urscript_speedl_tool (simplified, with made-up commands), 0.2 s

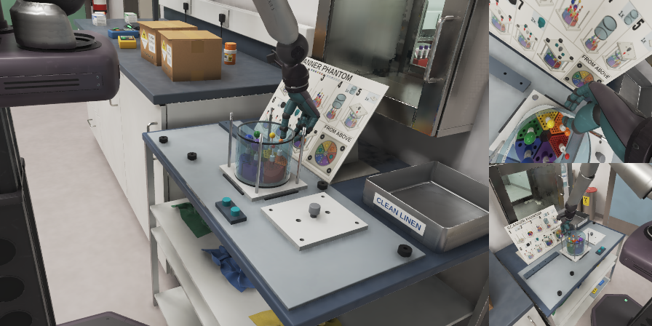R 144 411 1010, -32 94 -15, 82 35 44, 19, tips 15 30 125, 23 64 125, 6 64 125, -10 41 65, -21 40 59. Base. Camera 1317, 3 44 90, 100 -6 0

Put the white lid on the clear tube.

speedl(in_tool([0.002, -0.035, -0.096, 0.00, 0.00, 0.00]), a=5)
rq_move(170)
set_thumb([0.000, -0.010, 0.000])
set_index([0.000, 0.015, 0.000])
set_middle([0.000, 0.015, 0.000])
set_ring([0.000, 0.000, 0.000])
set_little([0.000, 0.000, 0.000])
set_base([0.000, 0.000, 0.00])
